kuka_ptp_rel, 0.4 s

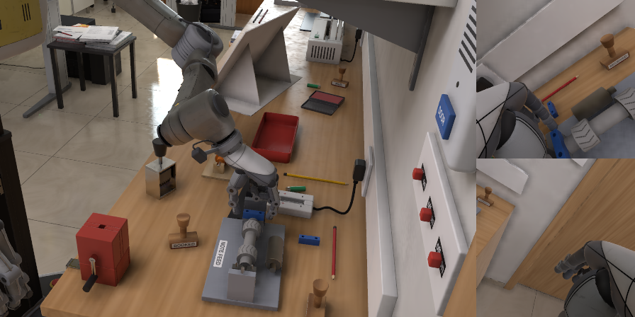R joints 7 47 4 131 40 -93 28, 524 -424 230, 0 0 -100, 100 0 0, 104, tips 9 -10 133, 25 112 135, 7 113 135, -11 113 131. L joints 51 26 -69 90 19 -84 92, 687 66 74, 0 0 -100, -95 -31 0, 33, tips 13 -16 134, 16 -85 136, 7 -47 80, -11 -43 71. Torso joints 890. Base. Camera 988 -705 690, -35 79 -51, 90 44 6

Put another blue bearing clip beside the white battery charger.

L: PTP_REL {A1 -0.01, A2 0.01, A3 0.01, A4 0.05, A5 -0.02, A6 -0.03, A7 0.01}
L: GRIP(9.3)
L: SET_thumb({thumb_x 1.5, thumb_y -14.3, thumb_z -1.8})
L: SET_index({index_x 1.9, index_y 16.1, index_z -2.7})
L: SET_middle({middle_x 0.0, middle_y 0.0, middle_z -1.5})
L: SET_ring({ring_x 0.0, ring_y -1.1, ring_z -1.0})
